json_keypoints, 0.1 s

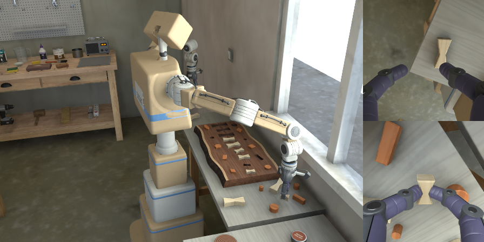R 360 -605 53, 0 0 -100, -74 -68 0, 3, tips 0 -8 144, 0 12 146. L 299 398 166, 0 0 -100, 34 -94 0, 40, tips 0 29 146, 0 -28 147. Base. Camera -384 -1566 996, 26 85 -45, 95 -31 -4
{"right": {"points": [360.1, -605.3, 173.0, 368.4, -597.4, 53.0, 351.4, -613.0, 53.0], "thumb": [0.0, -7.8, 144.0], "index": [0.0, 11.8, 145.5]}, "left": {"points": [299.1, 398.3, 286.5, 309.5, 369.9, 166.5, 288.9, 426.4, 166.4], "thumb": [0.0, 28.6, 146.1], "index": [0.0, -28.2, 146.8]}, "base": [0.0, 0.0, 0.000]}

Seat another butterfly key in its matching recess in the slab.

{"right": {"points": [356.3, -576.8, 205.4, 362.8, -569.4, 85.4, 349.2, -584.0, 85.4], "thumb": [0.0, 25.0, 120.2], "index": [0.0, -37.2, 104.5]}, "left": {"points": [299.0, 398.5, 286.5, 309.5, 370.0, 166.6, 288.9, 426.6, 166.5], "thumb": [0.0, 28.4, 146.0], "index": [0.0, -28.2, 146.7]}}
